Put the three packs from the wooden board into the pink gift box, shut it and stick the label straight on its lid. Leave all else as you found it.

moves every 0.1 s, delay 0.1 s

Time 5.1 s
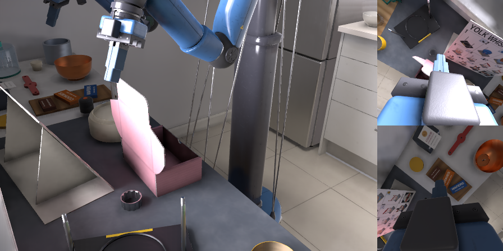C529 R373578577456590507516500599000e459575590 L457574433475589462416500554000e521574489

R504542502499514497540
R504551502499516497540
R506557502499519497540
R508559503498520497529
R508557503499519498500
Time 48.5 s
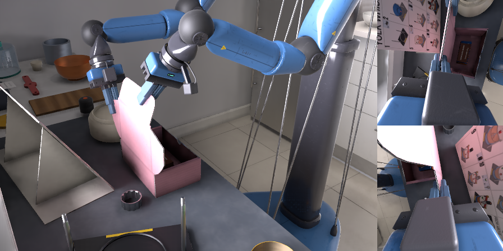C529 R446618482524588460415499447007e500559547 L471595451441579516575546547007e575574472

L504507503489500518500
L503506502492500514500
L502505501495500508500
L499503500499500501500
L498501499503500495500
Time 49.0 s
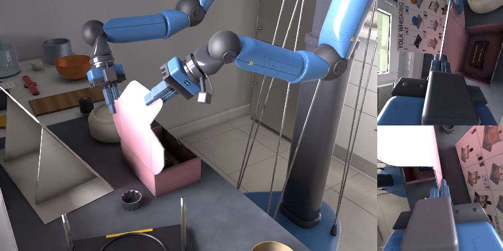C529 R446618482524588460415499447007e500560547 L473596452421561504558573536007e591580480

L496499497507500488500
L495498497510500484522
L495497496510500483500
L496497496510500484500
L497496497507500487500
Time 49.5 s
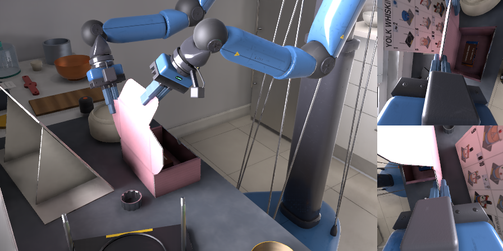C529 R446618482525588460415500447007e499559547 L471595451436575513572553545007e579576474

L499495497505500491500
L502491497504500494500
L506488496503500496505
L510485491502500496500
L513485484502500495500
